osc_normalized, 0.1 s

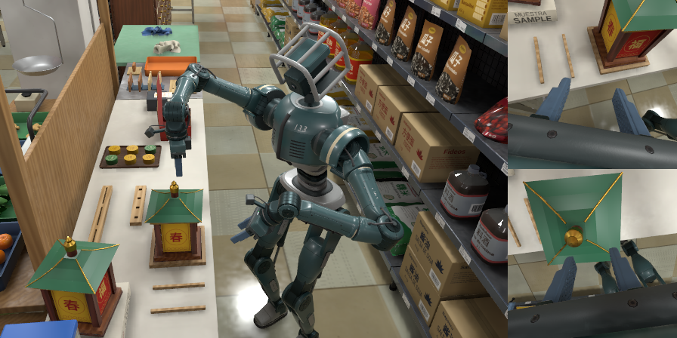R 519 -94 329, 0 0 -100, -44 -90 0, 46. L 478 189 229, 40 -58 -70, -82 -57 0, 58. Base. Camera 1118 1023 1154, -53 -64 -55, -79 62 4

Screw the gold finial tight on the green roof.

[-0.133, -0.068, 0.009, 0.000, 0.000, 0.000, 0.17, 0.000, 0.000, 0.000, 0.000, 0.000, 0.000, -0.05, 0.000, 0.000, 0.000]
